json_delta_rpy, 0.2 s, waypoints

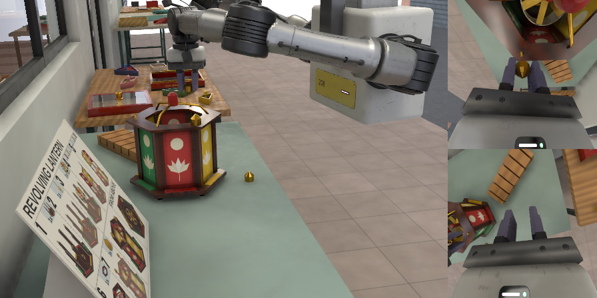R 416 -382 321, 49 -19 -85, -36 -93 0, 27. L 454 -147 247, -1 0 -100, 92 -40 -1, 25. Base. Camera 768 1149 548, -28 -90 -35, -95 31 -3

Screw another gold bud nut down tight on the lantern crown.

{"right": {"position": {"x": 0.1, "y": 0.3, "z": 0.1}}, "left": {"position": {"x": 0.0, "y": 0.0, "z": -9.0}, "rotation": {"roll": -0.1, "pitch": -0.1, "yaw": -0.2}, "grip": 0.22}, "base": {"forward": -0.7, "left": 0.1, "turn_left": 0.0}}
